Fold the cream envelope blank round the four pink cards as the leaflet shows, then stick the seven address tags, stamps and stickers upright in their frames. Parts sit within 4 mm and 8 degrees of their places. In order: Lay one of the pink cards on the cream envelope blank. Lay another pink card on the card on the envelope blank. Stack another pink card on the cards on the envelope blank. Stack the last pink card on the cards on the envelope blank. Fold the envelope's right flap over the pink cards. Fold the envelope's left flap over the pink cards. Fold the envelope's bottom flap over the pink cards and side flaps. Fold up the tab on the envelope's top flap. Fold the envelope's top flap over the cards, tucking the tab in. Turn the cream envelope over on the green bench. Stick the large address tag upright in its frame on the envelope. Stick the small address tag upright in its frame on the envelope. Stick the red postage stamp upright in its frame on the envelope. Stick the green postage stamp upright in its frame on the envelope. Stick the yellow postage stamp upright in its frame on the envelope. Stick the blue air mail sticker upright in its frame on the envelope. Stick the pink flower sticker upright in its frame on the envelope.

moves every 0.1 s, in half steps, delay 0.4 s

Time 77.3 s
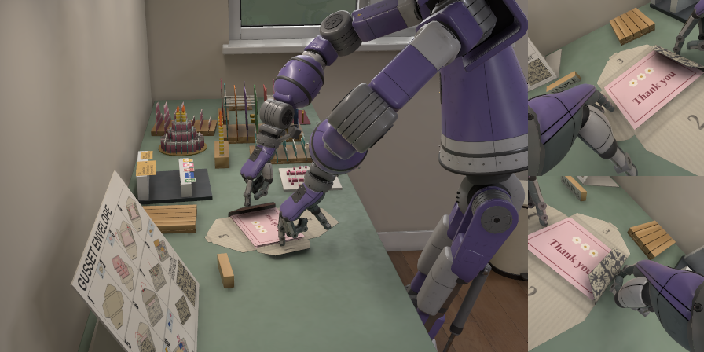C522 R499679649526596506417526451000t533578594i529610621m505540564r490538559e550581698 L520678595524595519594473519069t515512623i516401626m506456574r490460566e540588526

L522530446500466497500
L511544473498480499500i499496499
R503506502502500497500i499498501 L500536500e493516515
L495514516499500502500
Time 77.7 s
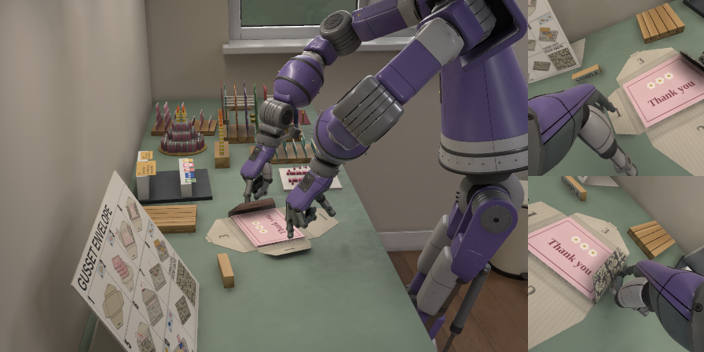C522 R498679649526596506417526451000t533578594i529610621m505540564r490538559e550581698 L524669588521595524586470542069t515512623i516400626m506456574r490460566e542583521

L492490519498504503500
L492474524494508505500
L491470531491512508500
L490488535491512511500
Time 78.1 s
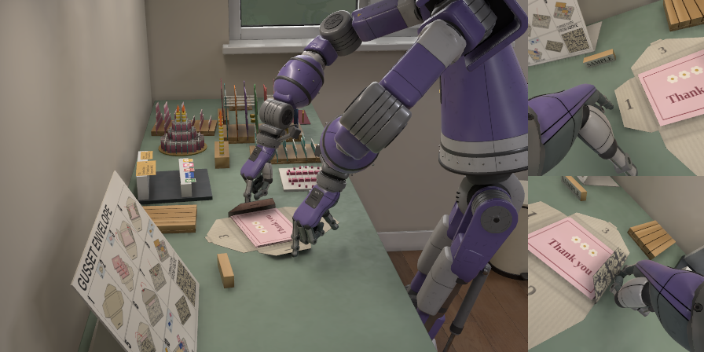C522 R499679649526596506417526451000t533578594i529610621m505540564r490538559e550581698 L526676584519595526580470552072t515512623i515395624m506456574r490460566e545585520

L492510537491512511500
L493532525495508506500
L495542513499504502500
L497538508
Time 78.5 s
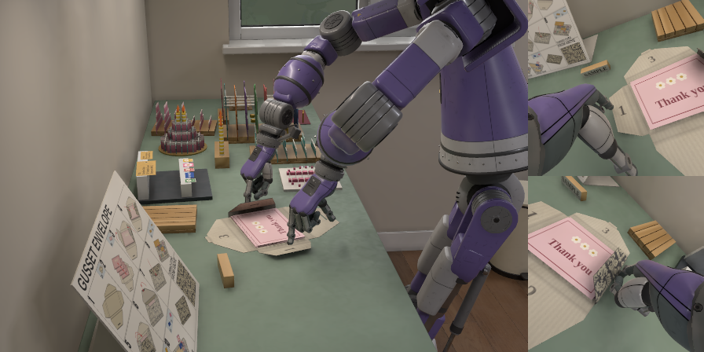C522 R499679649526596506417526451000t533578594i529610621m505540564r490538559e550581698 L524671589516597520584476548072t515512623i515395624m506456574r490460566e542586523

L498524506e495510516
L495512509
L495504509
L497502510
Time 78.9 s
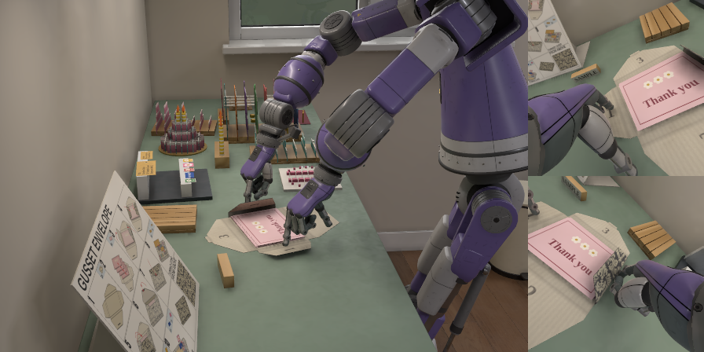C522 R499679649526596506417526451000t533578594i529610621m505540564r490538559e550581698 L522678594513598517587481545072t515512623i515395624m506456574r490460566e540591530

Ri500498501 L496502512i502498500
L497502510
L497502508
Ri500498500
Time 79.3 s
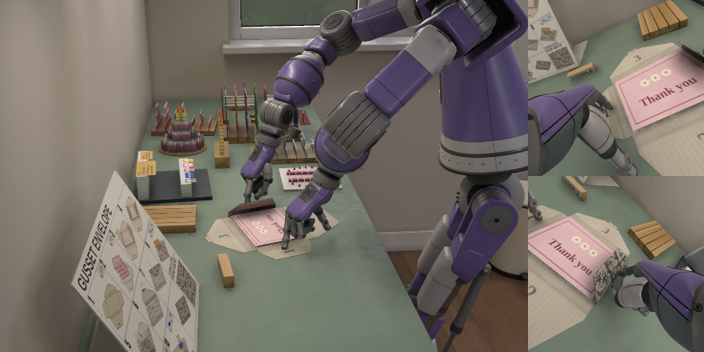C522 R499679649526596506417526451000t533578594i528610621m505540564r490538559e550581698 L521680595512598517587481545072t515512623i514395624m506456574r490460566e539593532

hold
hold
L500500500
L500498500i502501501
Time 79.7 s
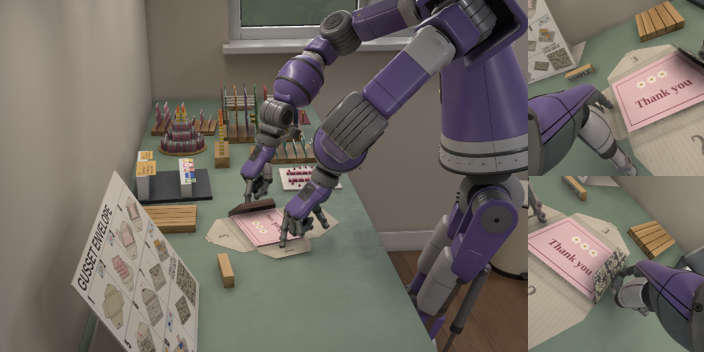C522 R499679649526596506417526451000t533578594i529610622m505540564r490538559e550581698 L521680597512598517587481545073t515512623i515393623m506456574r490460566e538593534

Ri500497501 L499496502
L499494502
L499492502i499500500
Ri499497502 L498494503
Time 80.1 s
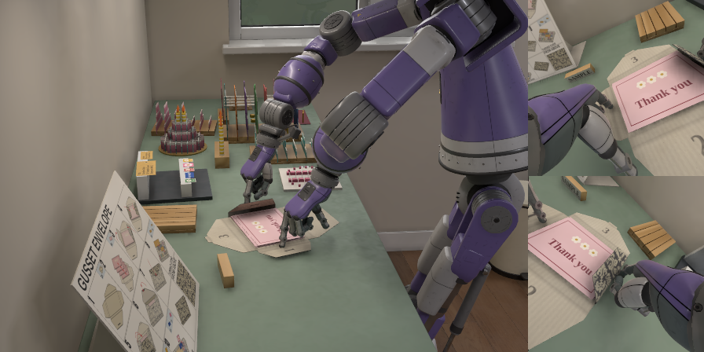C522 R499679649526596506417526451000t533578594i529610621m505540564r490538559e550581698 L521680597513598517587481545073t515512623i515393623m506456574r490460566e538593534

R503506502i499496502 L496496505
Ri499497502 L495496509
L495496509
L495498509
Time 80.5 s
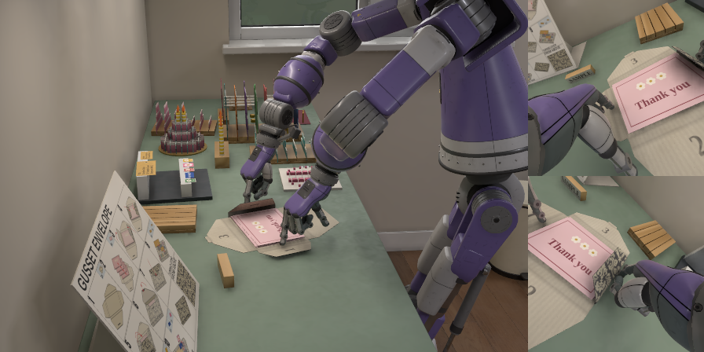C522 R498679649526596506417526451000t533578594i529610621m505540564r490538559e550581698 L521678598513598517587481545072t515512623i516395624m506456574r490460566e538593534

Ri500499500 L498498506
Ri499498500
Ri500499500 L499500502
Ri499498500
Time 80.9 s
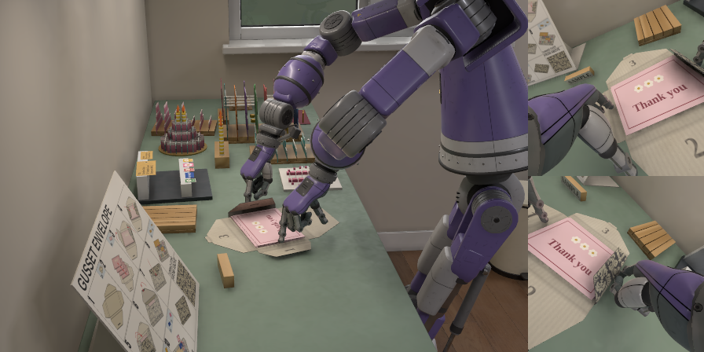C522 R498679649526596506417526451000t533578594i529609622m505540564r490538559e550581698 L520678599513598517587481545072t515512623i516394624m506456574r490460566e538593535

hold
L502498497
Ri499497501 L508482481504494495500
Ri499496502 L515466458509490489500
Ri499497502 L520470435511486486500e528456428
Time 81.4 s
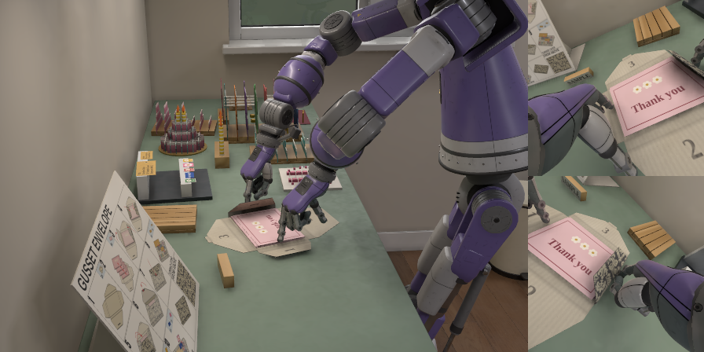C522 R498679649526596506417526451000t533578594i529610621m505540564r490538559e550581698 L520677600513598517587481545072t515512623i516394624m506456574r490460566e537593535

L526490424510484487500e534458430
L522516439506488492500
L513536470
Ri500498501 L502532494
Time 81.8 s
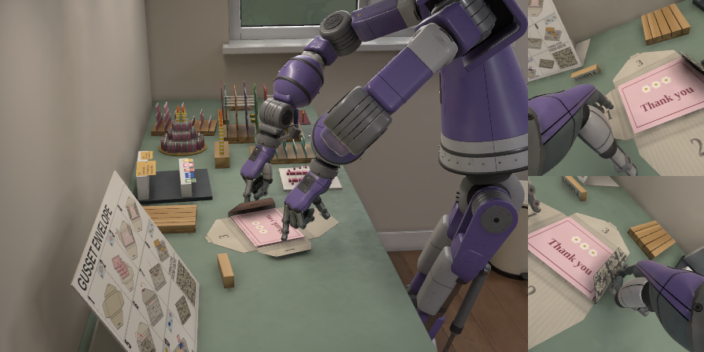C522 R498679649526596506417526451000t533578594i529610621m505540564r490538559e550581698 L522673594517596521584475548072t515512623i516394624m506456574r490460566e539590530

L497518508
L493506512499502502500
Ri500499500 L495498513
L494486511498502503500
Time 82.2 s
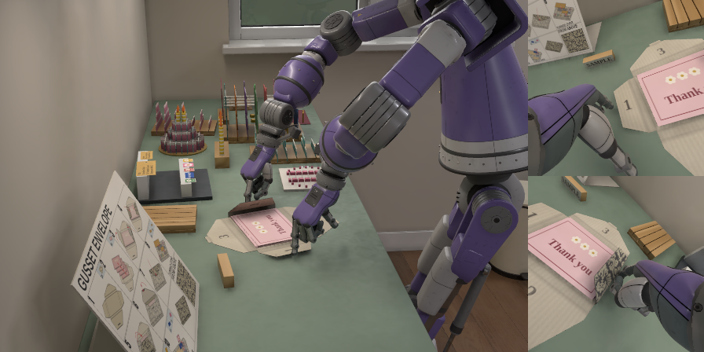C522 R498679649526596506417526451000t533578594i528610622m505540564r490538559e550581698 L526677584519595526579469552072t515512623i516394624m506456574r490460566e545585520

L496478512498504503500
L495472519496506505500
L492472527492508507500
L489480534491512511500
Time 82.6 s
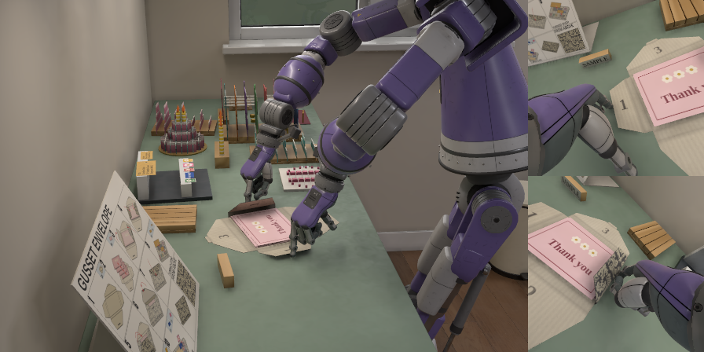C522 R498679649526596506417526451000t533578594i529610622m505540564r490538559e550581698 L525677586519595525580470552072t515512623i515394624m506456574r490460566e544587522

L489490534491514511500
L493498522
L498502509499504502500
Ri499498500 L500502500
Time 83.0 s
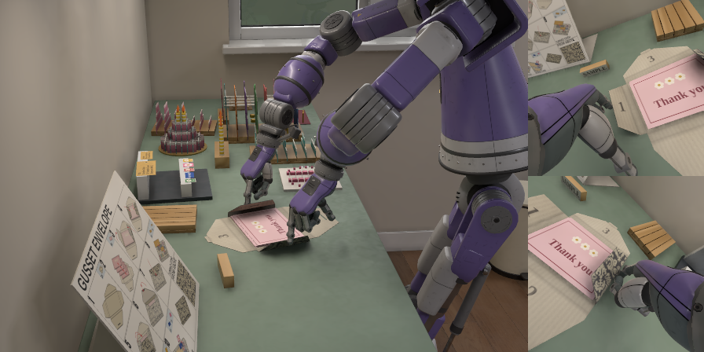C522 R498679649526596506417526451000t533578594i529610621m505540564r490538559e550581698 L524672590516597521584476549073t515512623i515394624m506456574r490460566e542587524

L500502500500500500500i500501500
hold
Ri499497501
L499514502i500499500e495502509
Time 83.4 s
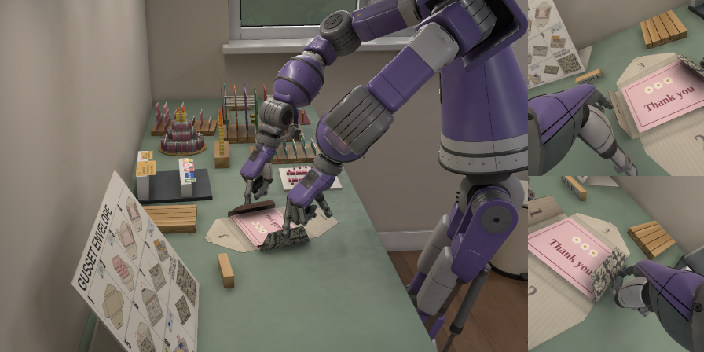C522 R498679649526596506417526451000t533578594i529610621m505540564r490538559e550581698 L522671594513598517587481545072t515512623i515394624m506456574r490460566e539589528

L496532505e495510516
L497540508
Ri499496502 L498538506
L498526506
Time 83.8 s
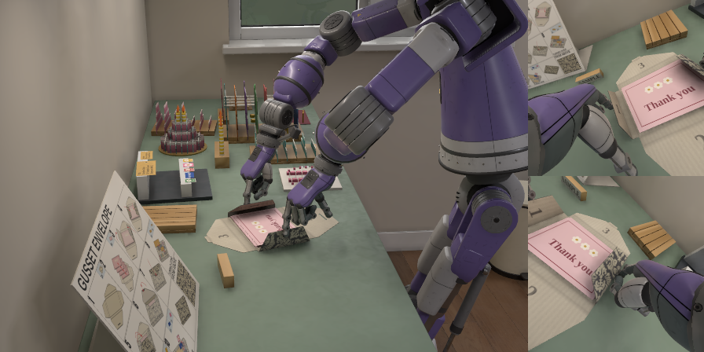C522 R498679649526596506417526451000t533578594i529610621m505540564r490538559e550581698 L522671594513598517587481545072t515512623i515395624m506456574r490460566e540589528

L497514508
Ri500498501 L495506509
L494502511
hold
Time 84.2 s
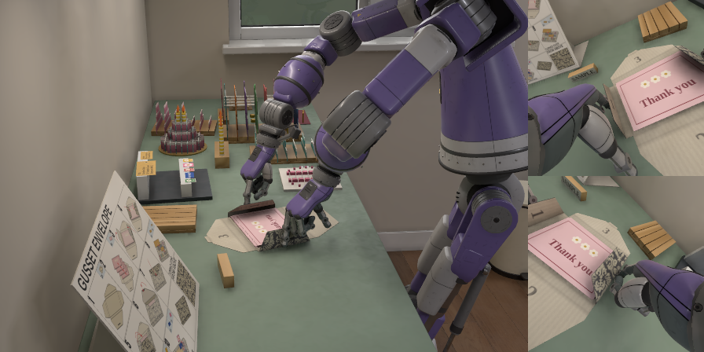C522 R498679649526596506417526451000t533578594i529610621m505540564r490538559e550581698 L522679595513598517587481545072t515512623i515394624m506456574r490460566e539592532

hold
L498500503i504501501
hold
L498496503
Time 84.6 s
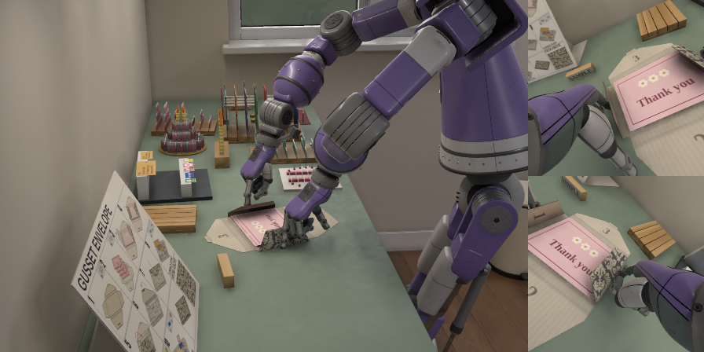C522 R498679649526596506417526451000t533578594i529610621m505540564r490538559e550581698 L521680597512598517587481546073t515512623i513394623m506456574r490460566e539594534

L499494504i505501501
L498492506
L496492505
L495492506i504501501
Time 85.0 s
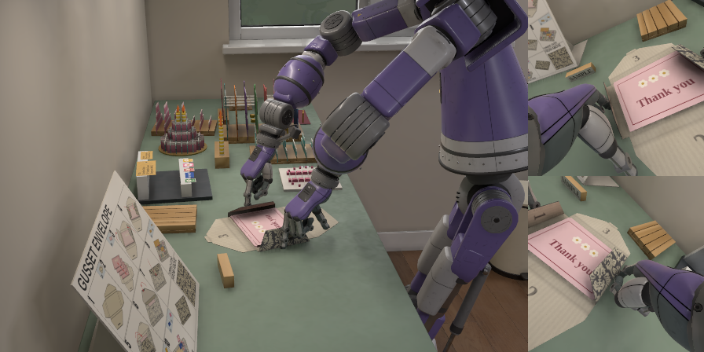C522 R498679649526596506417526451000t533578594i529610621m505540564r490538559e550581698 L521680597512598516587481546073t515512623i513394623m506456574r490460566e539594534

L495494509
L496494512
L496496512
L494498511
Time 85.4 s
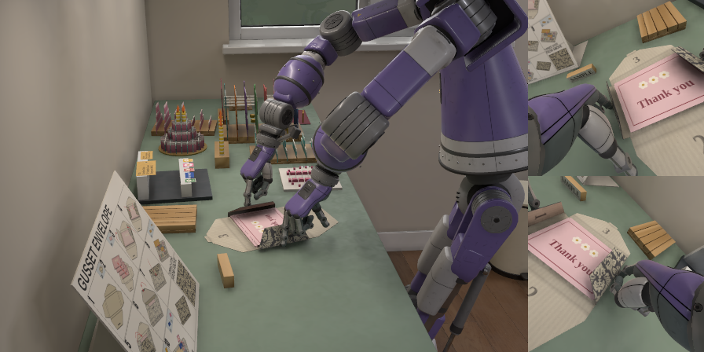C522 R498679649526596506416526451000t533578594i529610621m505540564r490538559e550581698 L521679597513598516587481546072t515512623i515394624m506456574r490460566e539593534

L495500509
hold
Li500501500
Li499500500
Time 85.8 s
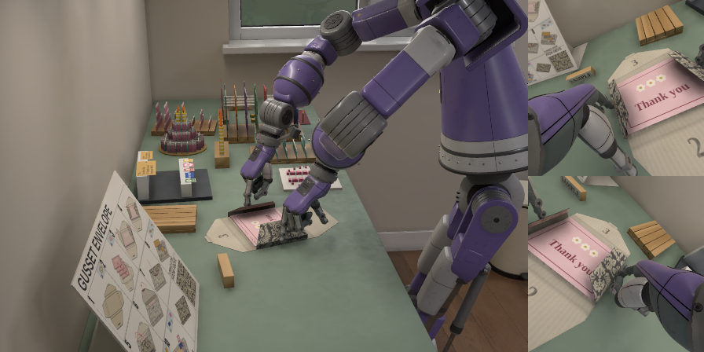C522 R498679649526596506416526451000t533578594i529610621m505540564r490538559e550581698 L520677599512598517587481546072t515512623i517394624m506456574r490460566e538593534

hold
Li499500500
Ri500499501 Li499500500
hold
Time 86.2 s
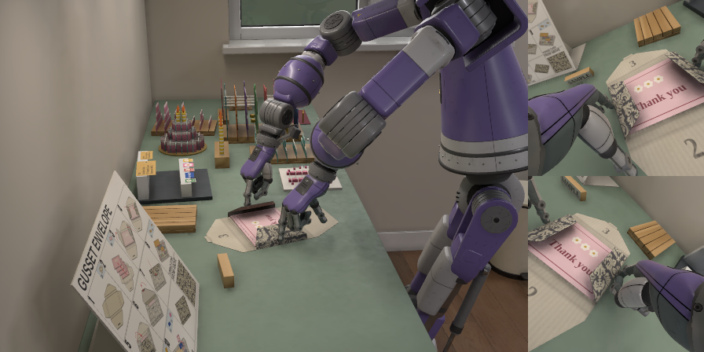C522 R498679649526596506416526451000t533578594i529610621m505540564r490538559e550581698 L520677600512598517587481545072t515512623i518395624m506456574r490460566e538594535

hold
Ri501500500
hold
R503504502 L500498497
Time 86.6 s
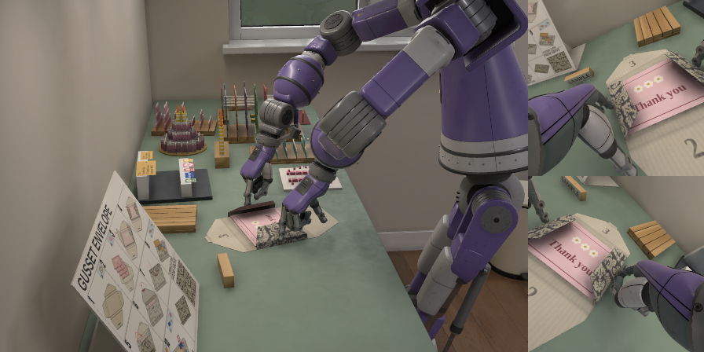C522 R498679649526596506416526451000t533578594i529610622m505540564r490538559e550581698 L520677600513598517587481545072t515512623i516395624m506456574r490460566e538593535

R500502503 L502494494502500501500i499500500
R499494504i500500499 L505488487505504504500
R498484506502498497500e494484501 L509480479508508503500
R496472505501498496500i500499500e494478505 L511470473508520506500t500494502i500506502
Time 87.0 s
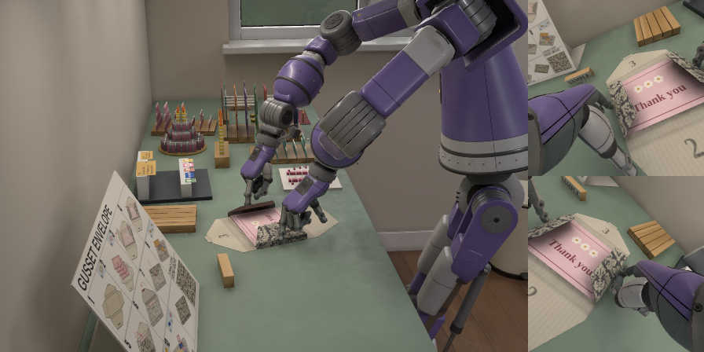C522 R498679649526596506416526451000t533578594i529610622m505540564r490538559e550581698 L520677600513598517587481545072t515512623i516395624m506456574r490460566e538593535

R496466502499498494500i499500500e495478506 L511462470508534509500t500489502i500511502
R498468499498500493500i500500501 L505462474507548511500t500489501i500512501
R499470494498502493500 L492468481503554512500t500489500i500510500e517448452
R505480491498504493500 L475480490498558516500t500496500i501503500r500500499e506458469
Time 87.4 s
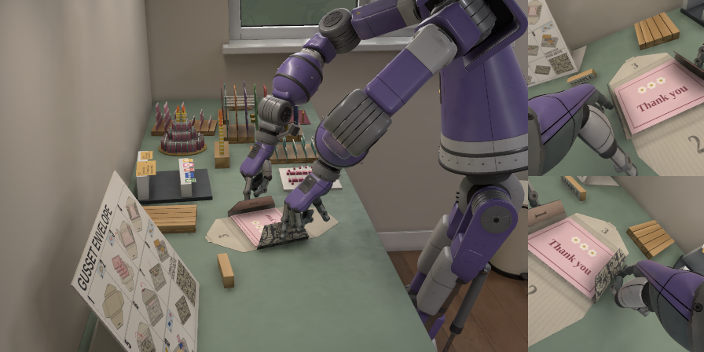C522 R498677650527596507417527451000t533578594i529610621m505540564r490538559e549580699 L521674597511597520589481541072t515512623i515395624m506456574r490460566e539591530

R507490488497508498500 L458492498491556518500t500480500i501519500m500500497r500500497e496472489
R510498487497508498500i500500499 L452500503487554520500t500498500i500501500m500501500r501500500e490482500
R507496488498508499500 L445500505486556522500t500488500i500511500m500500499r500500499e486482505
R509500485498510499500 L449504506490556520500t500507499i500492499m500500502r500500502e488486506
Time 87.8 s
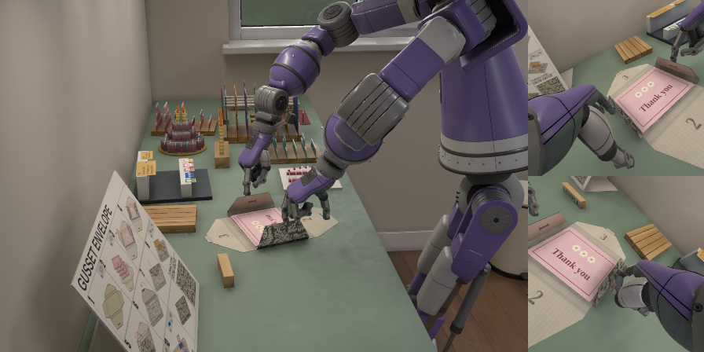C522 R498670650531595506418530451000t533578594i529610622m505540564r490538559e548576700 L521667592509598519599489507051t515498625i515409626m506456574r490460566e544582519

R508502483496510499500 L454506507492554519500e489488504
R509504482494510501500 L460508509498554519500m500500501r500500501e495492503
R512510481493512502500 L469512511506556518500e501500498
R513512480493514502500 L475512513512558517500
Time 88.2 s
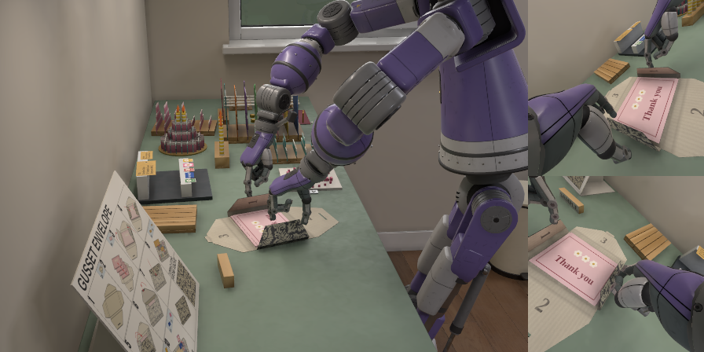C522 R500669647533594502416531455000t533578594i529610621m505540564r490538559e548574701 L510666592500600508594502467037t515489625i515418626m506457573r490460565e542577518

R516516480493516502500 L480516512513556513500
R512518479492516504500 L476514517511546509500
R513526480488516503500 L473516525505530504500
R510530487489512501500 L472516536497516498500
